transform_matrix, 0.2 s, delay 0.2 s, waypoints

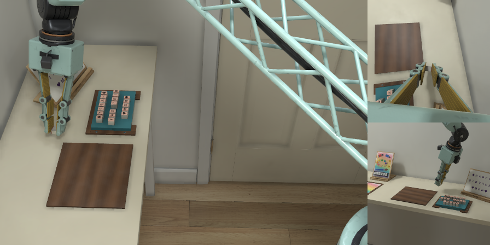R 771 -542 70, 11 35 -93, 97 -25 2, 21. Base. Camera 406 424 1035, 1 -71 -70, -100 -2 1
matrix: 0.226 0.968 0.108 0.771 0.902 -0.250 0.352 -0.542 0.368 0.018 -0.930 0.070; gripper: 0.021
base: 0.000 0.000 0.000

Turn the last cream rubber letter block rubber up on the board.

matrix: -0.061 0.998 -0.022 0.720 0.925 0.065 0.375 -0.523 0.375 0.003 -0.927 0.070; gripper: 0.013
base: -0.001 0.000 0.000
